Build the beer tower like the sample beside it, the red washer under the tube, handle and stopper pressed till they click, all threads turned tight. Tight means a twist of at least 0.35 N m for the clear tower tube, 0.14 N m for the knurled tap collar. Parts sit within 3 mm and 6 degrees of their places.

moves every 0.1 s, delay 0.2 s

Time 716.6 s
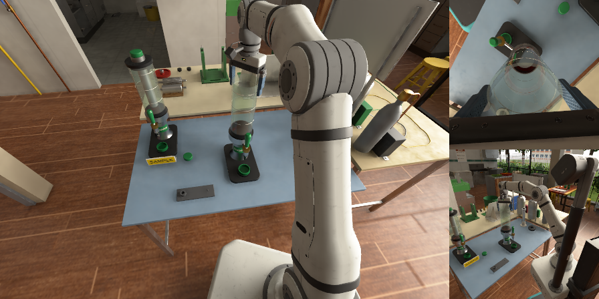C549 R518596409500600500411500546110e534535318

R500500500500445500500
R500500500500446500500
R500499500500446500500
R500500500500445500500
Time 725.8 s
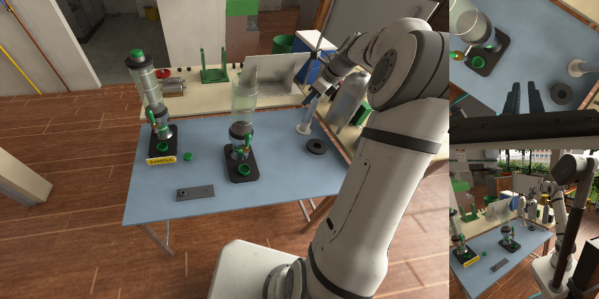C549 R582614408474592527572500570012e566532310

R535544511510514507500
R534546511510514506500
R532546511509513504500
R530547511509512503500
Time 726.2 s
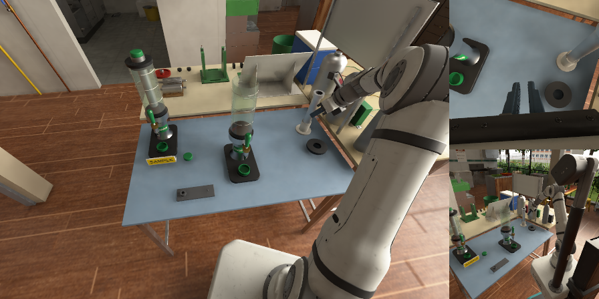C549 R595630412472586543583500555012e574537313

R529548512508511503500
R529549511507510503500
R527549512507509502500
R525550512507508502500
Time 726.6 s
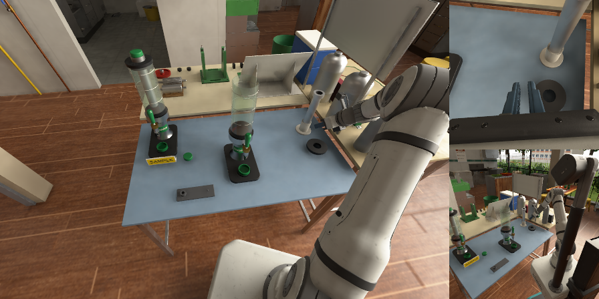C549 R610652417476578558593500538012e587551322

R522550512506507501500
R518545510505505501500
R513537508504504501500
R508525505503503500500
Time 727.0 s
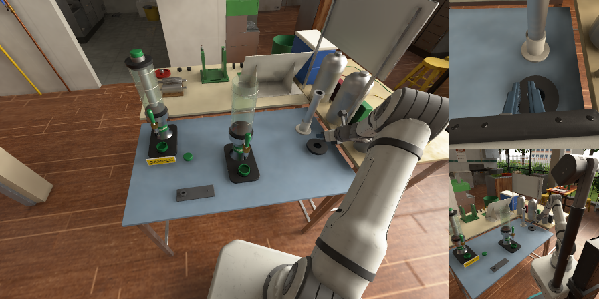C549 R619671421481572566596500528012e593563327

R504516503
R501507502
hold
hold
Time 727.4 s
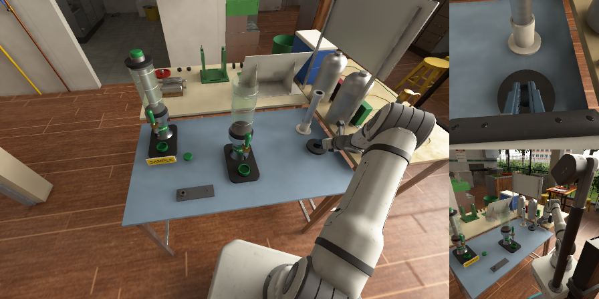C549 R624684423483570570597500524012e598574331

hold
hold
R500506499
R501511498
R501513498
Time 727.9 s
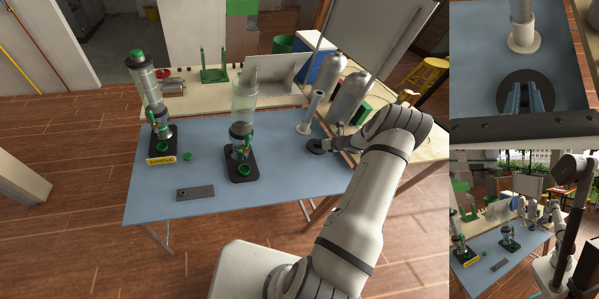C549 R624684424483570570597499524012e598575331

R500511500501500500521
R500506500
R500503500500500500500
hold
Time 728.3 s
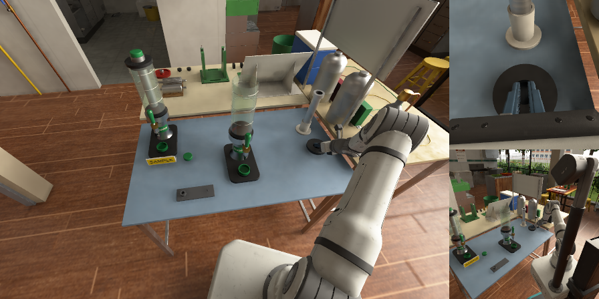C549 R624689423483569570597499524013e599578332

hold
hold
hold
hold
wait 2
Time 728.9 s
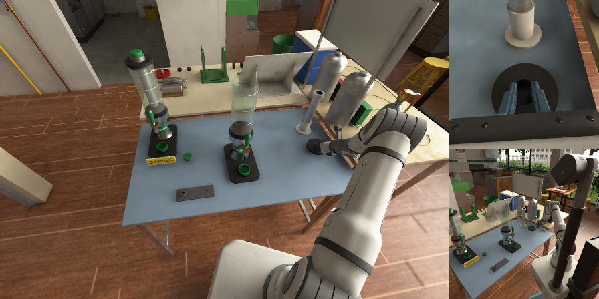C549 R624689423483569570597499524023e599578332

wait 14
R500494500
R499487499
R495475499
R490465499
R485455499
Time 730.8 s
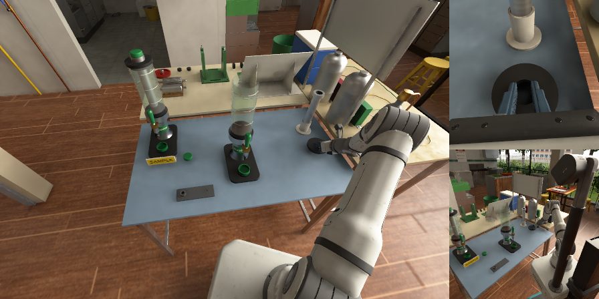C549 R623684423483569570597499524023e597574331

R482449498500499500500
R480446498
R479446497
R477447498
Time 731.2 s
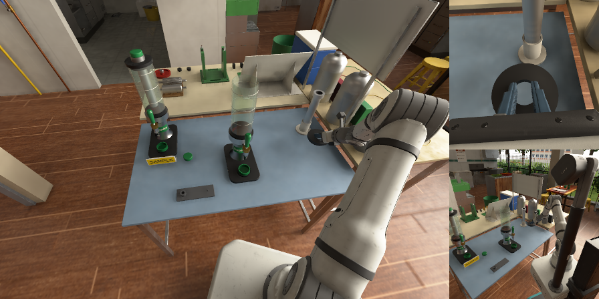C549 R617667422483569570597499524023e592562327

R476448497500499500500
R476449497
R475449497
R473449497
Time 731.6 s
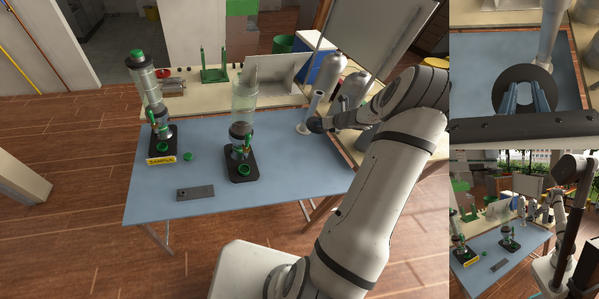C549 R606643421483569570597499525023e580543317

R471450497
R471451497
R470452497
R468453497500499501500
